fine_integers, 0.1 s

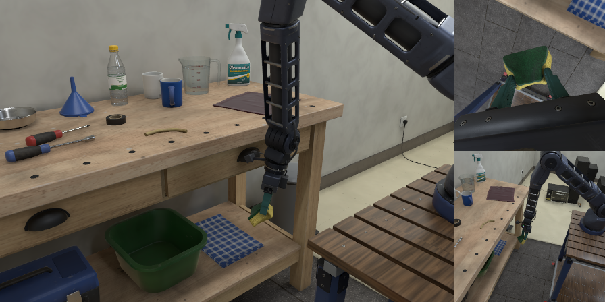R 663 46 417, 8 18 -98, 61 -79 -10, 53. Camera -74 772 1021, 73 -57 -38, -62 -79 0
66254,4639,41663,-28279,-9506,-1975,5321

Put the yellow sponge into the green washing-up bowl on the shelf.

66265,4708,41586,-28296,-9494,-1969,5085
